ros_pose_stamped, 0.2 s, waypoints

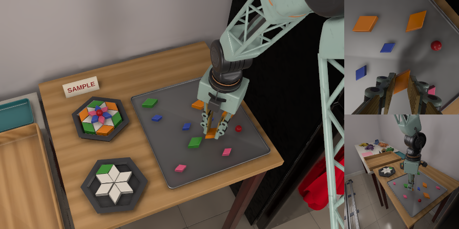R 719 -85 65, 0 0 -100, -77 -63 0, 26. Camera 184 320 1026, 53 -25 -81, -38 -92 4
pose: {position: {x: 0.7192, y: -0.0847, z: 0.0648}, orientation: {x: -0.904, y: 0.427, z: -0.002, w: 0.000}}
gripper: {position: 0.0261}

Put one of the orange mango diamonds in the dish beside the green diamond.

pose: {position: {x: 0.7155, y: -0.0352, z: 0.0753}, orientation: {x: -0.933, y: 0.361, z: -0.002, w: 0.000}}
gripper: {position: 0.0251}
